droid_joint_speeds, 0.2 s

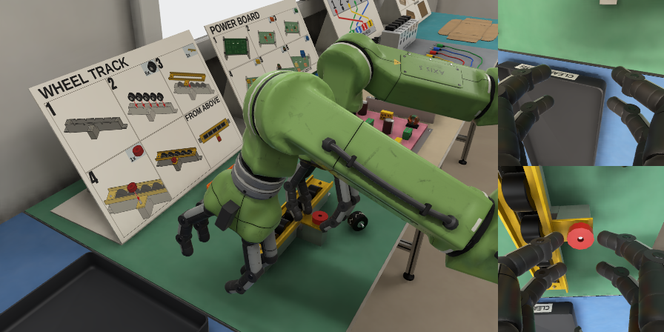R joints -15 -7 44 65 154 116 -6, 502 -24 67, 7 25 -97, -96 26 0, 33, tips 19 -25 147, 18 25 147, -18 24 146, -18 -24 147. L joints -4 21 -6 101 142 115 132, 599 165 107, 36 -2 -93, -91 23 -35, 60, tips 18 38 146, 18 -38 147, -18 -38 146, -18 38 146. Torso joints 770. Base. Camera 407 569 528, 29 -80 -52, -94 -34 0

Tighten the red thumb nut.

[0.06, 0.30, 0.17, -0.68, -0.17, 0.55, -2.48, 0.74, 0.000, 0.000, 0.000, 0.000, 0.000, 0.000, 0.000, 0.000, 0.000, 0.000, 0.000, 0.000, 0.00, 0.00, 0.00, 0.00, 0.00, 0.00, 0.00, 0.52, 0.000, 0.000, 0.000, 0.000, 0.000, 0.000, 0.000, 0.000, 0.000, 0.000, 0.000, 0.000, 0.001, 0.000, 0.000, 0.00]
